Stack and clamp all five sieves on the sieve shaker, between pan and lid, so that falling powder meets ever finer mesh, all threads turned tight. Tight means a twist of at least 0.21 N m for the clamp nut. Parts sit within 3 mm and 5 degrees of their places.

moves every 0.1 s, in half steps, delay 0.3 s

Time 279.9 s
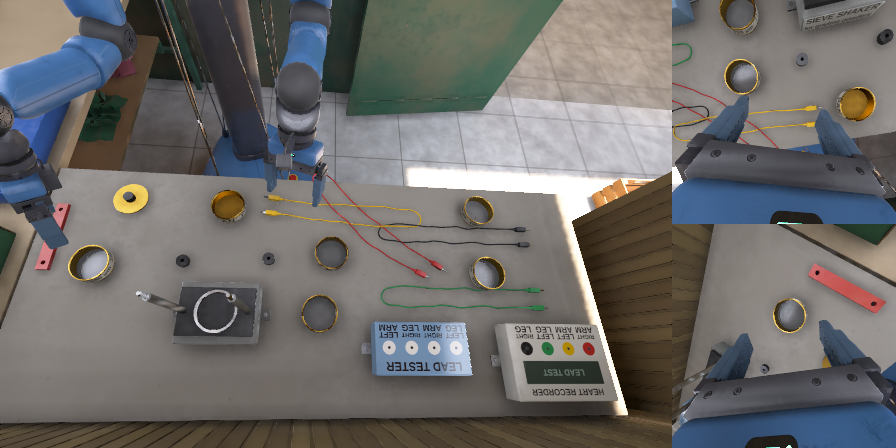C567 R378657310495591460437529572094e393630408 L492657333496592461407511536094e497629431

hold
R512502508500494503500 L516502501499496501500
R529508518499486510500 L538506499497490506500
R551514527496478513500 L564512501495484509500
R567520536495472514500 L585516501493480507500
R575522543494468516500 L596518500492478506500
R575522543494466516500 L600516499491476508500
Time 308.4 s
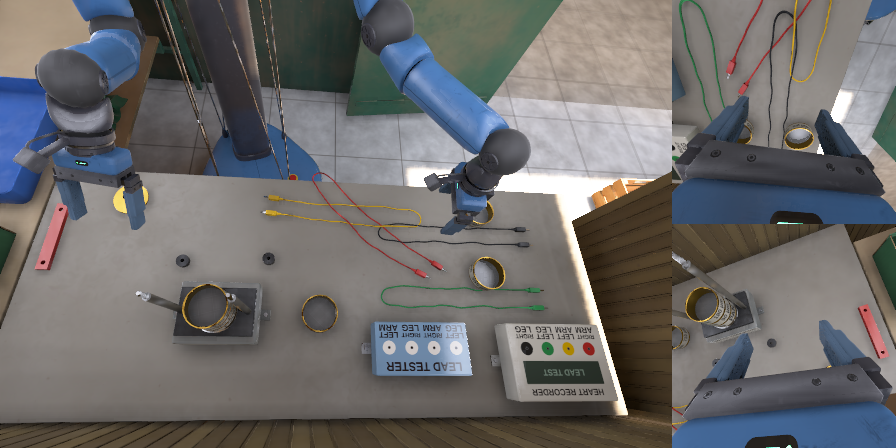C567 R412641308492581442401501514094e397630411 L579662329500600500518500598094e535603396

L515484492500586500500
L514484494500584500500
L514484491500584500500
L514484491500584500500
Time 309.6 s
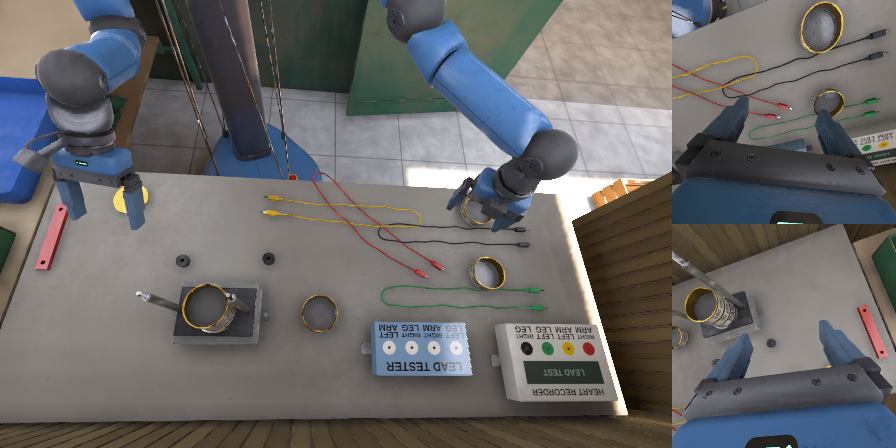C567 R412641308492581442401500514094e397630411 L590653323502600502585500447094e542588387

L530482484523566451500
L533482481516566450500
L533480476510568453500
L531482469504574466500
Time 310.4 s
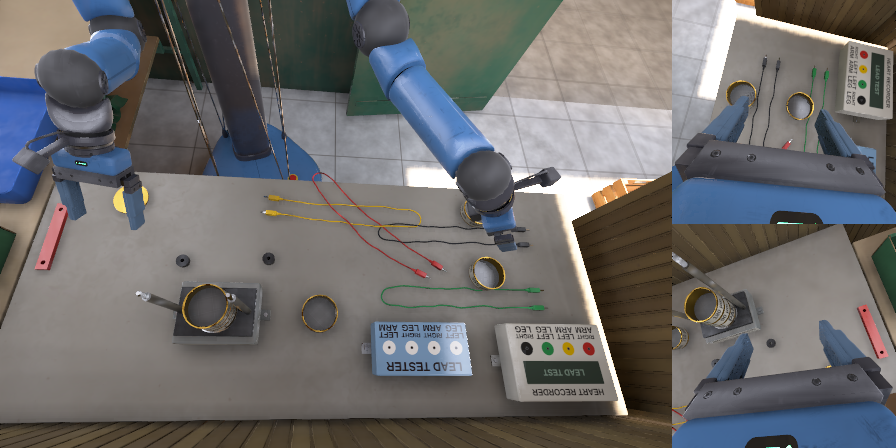C567 R412641308492581442401500514094e397630410 L602645315563577496493501400094e529599388

L516490474497552500500
L508494485497530500500
hold
hold
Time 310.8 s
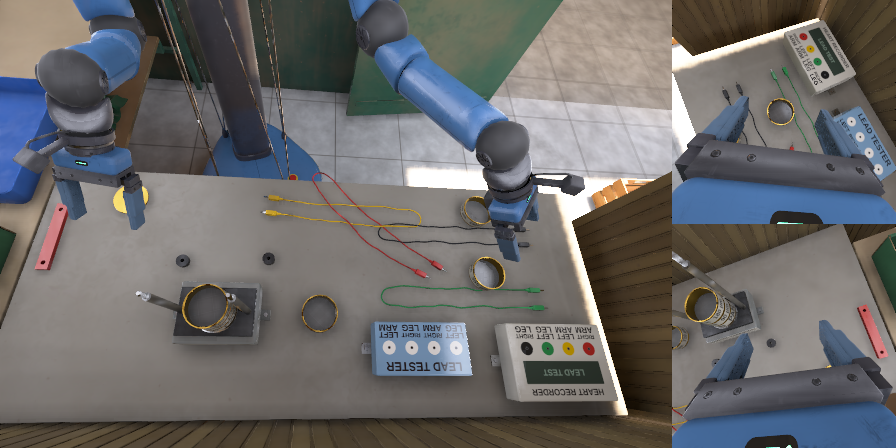C567 R412641308492581442401500514094e397630411 L608642306553575460439501421094e533605396

hold
hold
L500500500
R500506500e500506500 L500506500e500506500
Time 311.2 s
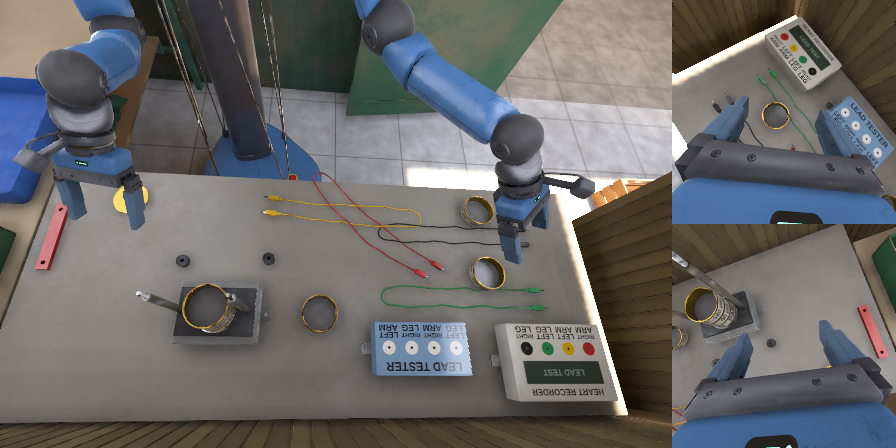C567 R412641308492581442401500514094e397630411 L609641304547574452429500430094e535604397

R500518500e500520500 L500518500e500518500
R500532500e501534499 L500532500e500532500
R500542500e500540500 L500542500e500540500
R500550500e499542504 L500550500e500542500
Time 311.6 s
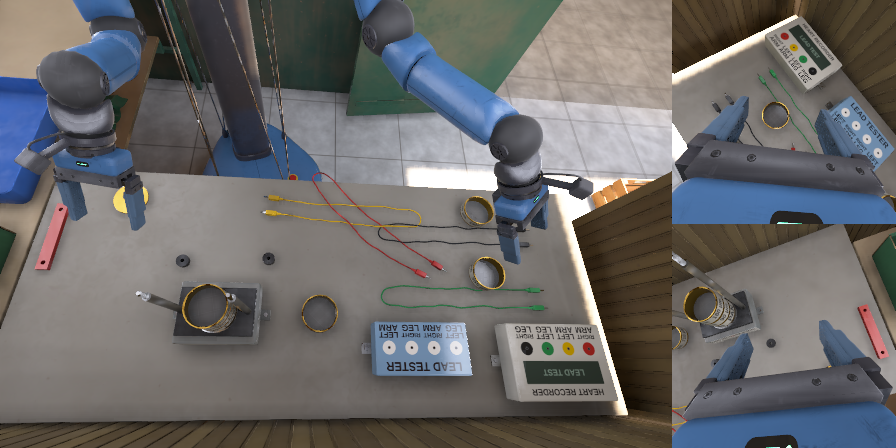C567 R412642308492581442401500514094e397631411 L609643304547574452429500429094e535605397

R500550500e499542504 L500548500e500542500
R499542501e500542500 L500542500e500542500
R499540501e500542500 L500540500e500542500
R500542500e500542500 L499540501e500542500
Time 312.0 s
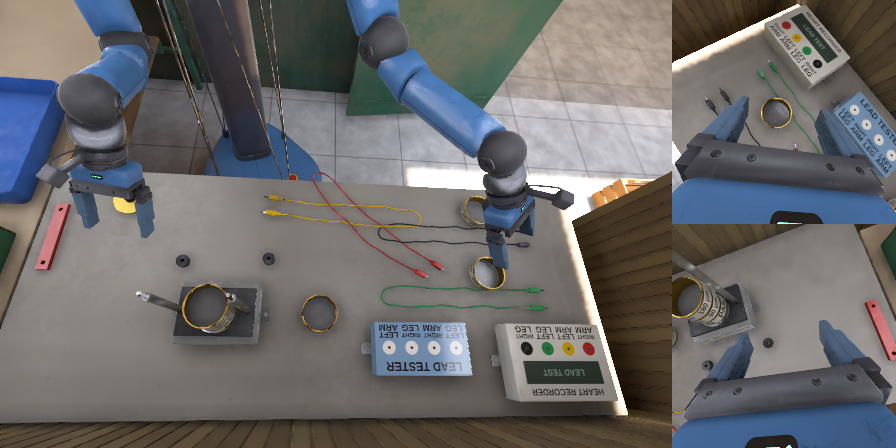C567 R412653308492581442401500514094e397639411 L609653304547574453429500429094e535613397

R500540500e501540499 L499540501e500542500
R500538500e501540499 L500538500e500540500
R500538500e500540500 L500540500e500540500
R500540500e500540500 L500540500e500540500
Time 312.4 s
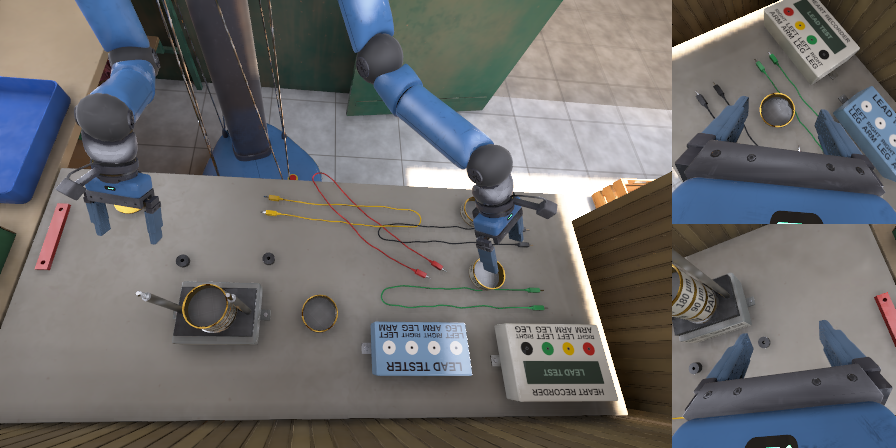C567 R412662308492581442401500514094e397648411 L609662304547574452429500429094e535622397

R499540501e500540500 L500538500e500540500
R499538501e500540500 L500538500e500540500
R500532500e501540496 L500534500e500540500
R500522500e502536491 L501522501e500536500
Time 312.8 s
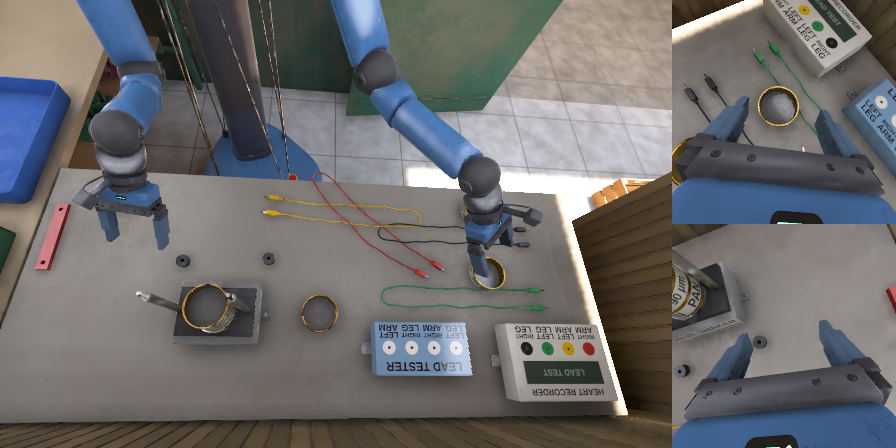C567 R412671308492581442401500514094e397657411 L609671304547574452429500429094e535631397

R501510501 L501508501
L500500500
hold
hold
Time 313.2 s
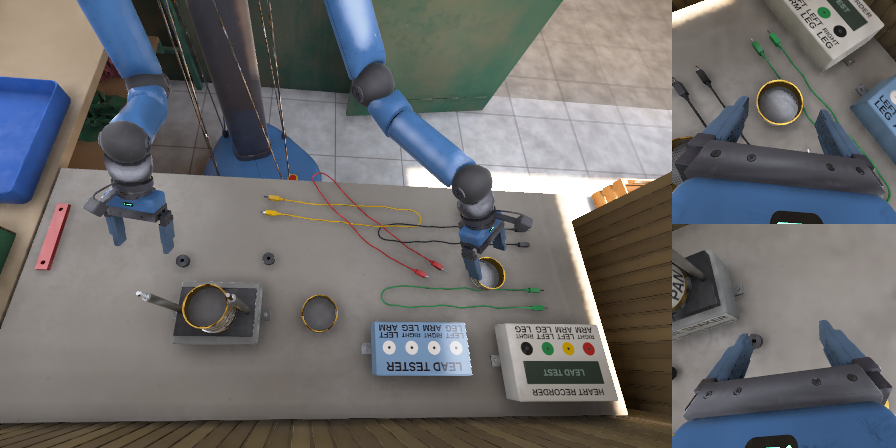C567 R412678308492581442401500514094e397666411 L609678304547574452429500429094e535640397

hold
L510516495
L519530490
L523540486
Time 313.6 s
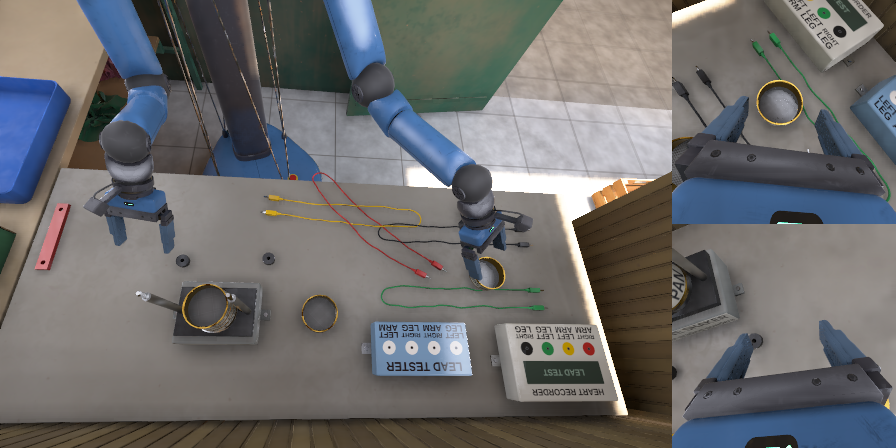C567 R412677308492581442401500514094e397667411 L609677304547574452429500429094e535640397

L522542485
L518538486
L513532488
L507518493
